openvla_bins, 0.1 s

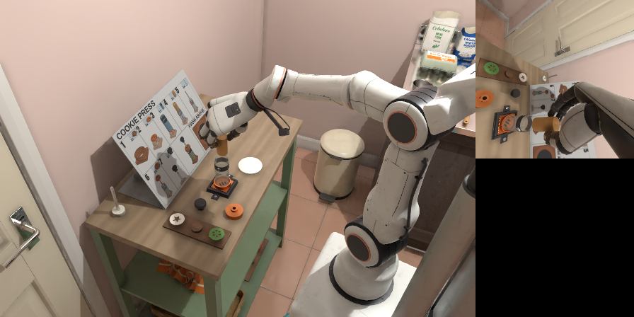R -50 -62 1289, -17 31 93, -94 24 -25, 29, tips 22 40 177, 34 91 178, 9 90 178, -14 58 88, -30 56 80. Base. Camera 1057, 0 -73 -68

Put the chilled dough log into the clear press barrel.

128 128 128 128 128 128 25 128 128 128 128 128 128 128 128 128 128 128 127 128 128 127 128 128 128
